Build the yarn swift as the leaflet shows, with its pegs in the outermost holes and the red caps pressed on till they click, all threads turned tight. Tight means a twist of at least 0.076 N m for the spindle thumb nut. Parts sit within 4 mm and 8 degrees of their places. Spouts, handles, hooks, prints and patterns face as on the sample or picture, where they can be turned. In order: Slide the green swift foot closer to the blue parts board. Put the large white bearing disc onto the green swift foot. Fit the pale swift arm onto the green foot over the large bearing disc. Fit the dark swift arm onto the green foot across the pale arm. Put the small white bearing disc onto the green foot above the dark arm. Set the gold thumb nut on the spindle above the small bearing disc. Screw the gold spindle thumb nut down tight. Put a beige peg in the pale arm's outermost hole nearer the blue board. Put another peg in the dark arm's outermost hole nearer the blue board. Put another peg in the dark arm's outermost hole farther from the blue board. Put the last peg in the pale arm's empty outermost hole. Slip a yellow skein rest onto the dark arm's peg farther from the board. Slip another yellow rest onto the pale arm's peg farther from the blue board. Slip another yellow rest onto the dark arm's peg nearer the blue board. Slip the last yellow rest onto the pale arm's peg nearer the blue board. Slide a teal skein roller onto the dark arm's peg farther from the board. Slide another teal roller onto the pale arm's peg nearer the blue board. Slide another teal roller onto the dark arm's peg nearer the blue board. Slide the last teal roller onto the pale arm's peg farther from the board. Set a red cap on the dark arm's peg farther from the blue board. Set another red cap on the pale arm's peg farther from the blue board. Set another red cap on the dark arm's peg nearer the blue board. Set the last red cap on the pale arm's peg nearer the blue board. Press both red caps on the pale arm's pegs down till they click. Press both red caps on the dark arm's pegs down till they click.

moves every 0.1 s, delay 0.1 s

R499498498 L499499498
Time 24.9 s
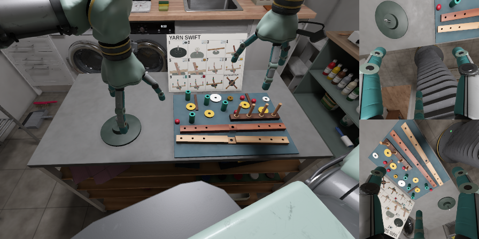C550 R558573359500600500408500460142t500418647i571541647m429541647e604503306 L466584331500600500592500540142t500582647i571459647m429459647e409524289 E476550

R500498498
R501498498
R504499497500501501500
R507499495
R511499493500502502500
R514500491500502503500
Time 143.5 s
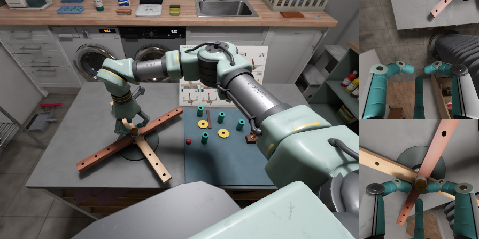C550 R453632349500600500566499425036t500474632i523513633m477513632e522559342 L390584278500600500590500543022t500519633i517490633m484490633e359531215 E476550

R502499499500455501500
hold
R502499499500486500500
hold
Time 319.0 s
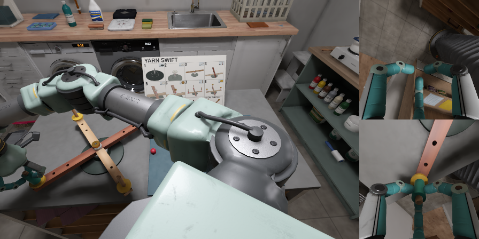C547 R379634309500600500553500415022t500480632i517509631m484508631e446561328 L382586203500600500547500588022t500519633i517490633m484491633e395532134 E439547

Rt500499500i501500500m499500500
Rt500498500i502501500m498501500
Rt500496500i503502500m497501500
Rm497502500
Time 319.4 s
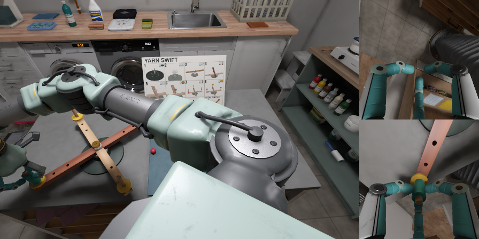C547 R379634309500600500553500415025t500479632i518510632m482509632e446561328 L382586203500600500547500588022t500519633i517490633m484491633e395532134 E439547

hold
Rt500499500i501501500m498502500
Rt500499500i501501500
Rm499502500
Rm499501500
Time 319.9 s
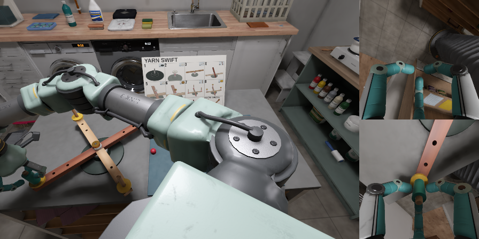C547 R379634309500600500553500415033t500475632i521512632m478512632e446561328 L382586203500600500547500588022t500519633i517490633m484491633e395532134 E439547

Rm500501501
R502497500
R502492501i500501500
R503483501
R506468504
R511454507
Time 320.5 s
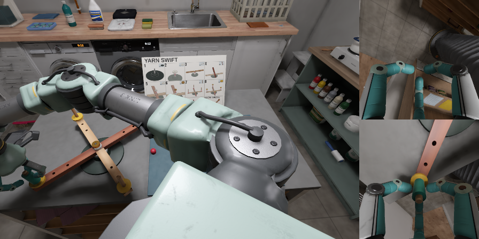C547 R379632309500600500553500415034t500475632i521513632m478512633e446560329 L382586203500600500547500588022t500519633i517490633m484491633e395532134 E439547

R522444515
R533442523
R546450533
R555461539
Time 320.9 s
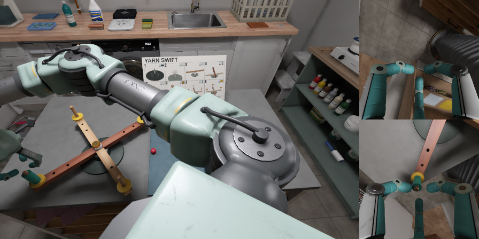C547 R383618312499600500554501416034t500475632i521513632m478512633e451550335 L382586203500600500547500588022t500519633i517490633m484491633e395532134 E439547

R561475544
R564485546500500499500
R565494547
R566500547
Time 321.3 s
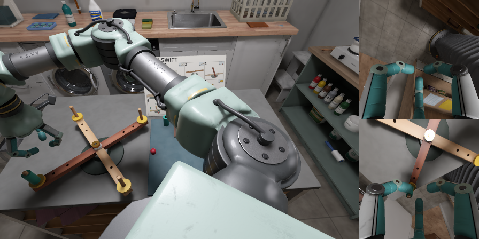C547 R402608326499600500553501415034t500475632i521513632m478512633e471543353 L382585203500600500547500588022t500519633i517490633m484491633e395532134 E439547

R566505547
R566508547
R566510547
R566511547
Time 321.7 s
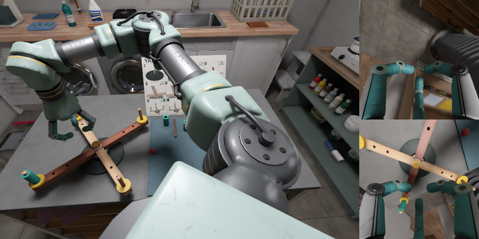C547 R419609338499600500553500415034t500475632i521513632m478512633e486543361 L382586203500600500547500588022t500519633i517490633m484491633e395532134 E439547

R565511547
R565511547
R565511547
R565512547
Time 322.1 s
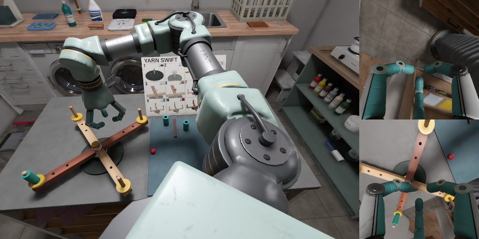C547 R438613353499600500553500416034t500475632i521513632m478512633e507545368 L382585203500600500547500588022t500519633i517490633m484491633e394532133 E439547

R565512547
R565512546
R564515545
R563518544
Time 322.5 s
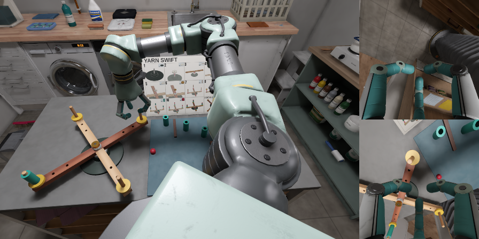C547 R459617369500600500554500416034t500475632i521513632m478512633e532549368 L382585203500600500547500588022t500519633i517490633m484491633e394532133 E439547

R559527542
R554536539
R543542530
R531544521
